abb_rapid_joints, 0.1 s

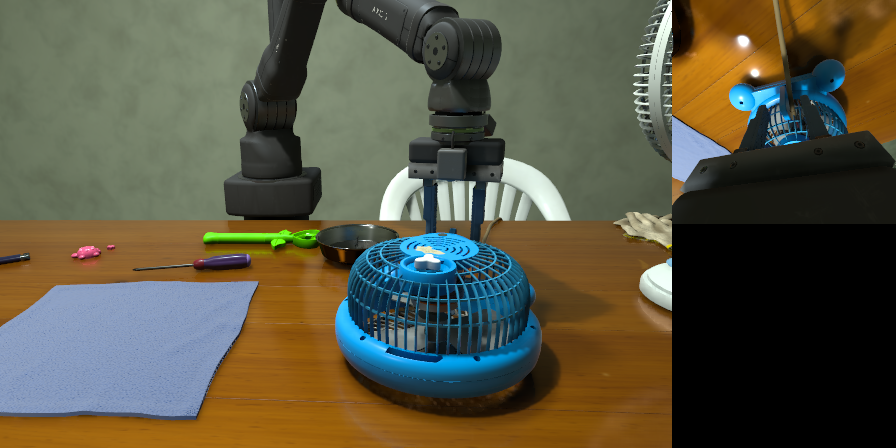R joints -33 55 59 0 66 49, 591 365 112, 0 0 -100, 29 96 0, 46. Camera 1200 269 297, -96 -9 -27, -9 100 -2
MoveAbsJ [-32.6,54.9,59.3,0.1,66.0,49.4], vmax, fine, tool0;
g_MoveTo 45.7;

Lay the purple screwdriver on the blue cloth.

MoveAbsJ [-32.6,54.6,59.3,0.1,66.3,49.5], vmax, fine, tool0;
